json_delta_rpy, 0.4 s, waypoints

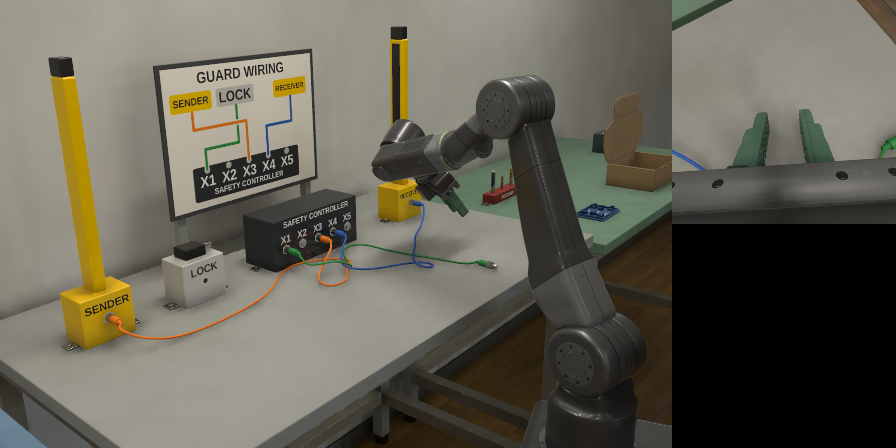R 407 -406 91, -43 -46 -77, -72 69 -1, 29. Base. Camera 4 1111 569, 41 -86 -31, -91 -42 -3

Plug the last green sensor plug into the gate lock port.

{"arm": {"position": {"x": -24.9, "y": 40.2, "z": -9.5}, "rotation": {"roll": 1.8, "pitch": -1.0, "yaw": -25.8}}, "base": {"forward": 0.1, "left": 0.0, "turn_left": 0.0}}
